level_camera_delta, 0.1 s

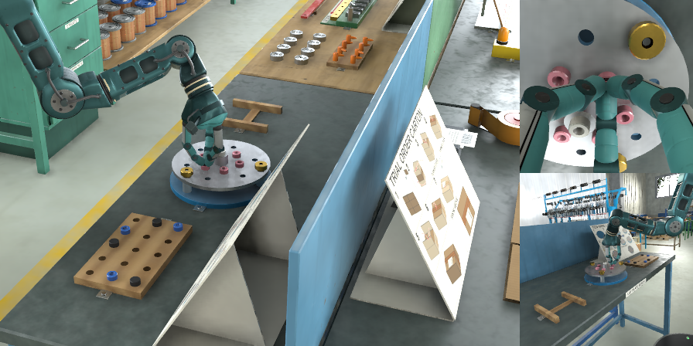R -109 863 1543, 0 100 0, -73 0 69, 1, tips 0 -10 153, 8 4 153, -7 4 153. Base. Camera 940, 1 50 86, 100 -1 0

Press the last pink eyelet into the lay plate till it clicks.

R497509499500500500499t500504498i496498497m505498498 B500500500
